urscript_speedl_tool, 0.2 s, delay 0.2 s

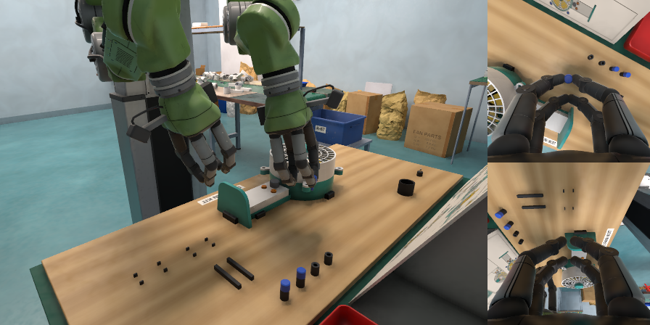R -55 199 469, 26 94 23, -67 0 75, 4, tips 18 -10 147, 18 10 147, -18 10 146, -18 -10 147. L 97 221 484, 24 97 -10, -39 1 -92, 7, tips 18 10 146, 18 -12 146, -18 -5 145, -18 5 145. Base. Camera 351, -1 37 93, 100 2 0

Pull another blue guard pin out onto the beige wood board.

speedl(in_tool([0.000, 0.000, 0.000, 0.00, 0.00, 0.00]), a=5) # right
rq_move(247) # right
set_thumb([0.000, 0.000, 0.000]) # right
set_index([0.000, 0.000, 0.000]) # right
set_middle([0.000, 0.000, 0.000]) # right
set_ring([0.000, 0.000, 0.000]) # right
speedl(in_tool([0.044, 0.056, 0.118, -0.38, -0.01, 1.43]), a=5) # left
rq_move(255) # left
set_thumb([0.000, 0.000, 0.000]) # left
set_index([0.000, 0.000, 0.000]) # left
set_middle([0.000, 0.000, 0.000]) # left
set_ring([0.000, 0.000, 0.000]) # left
set_base([0.000, 0.000, 0.00])
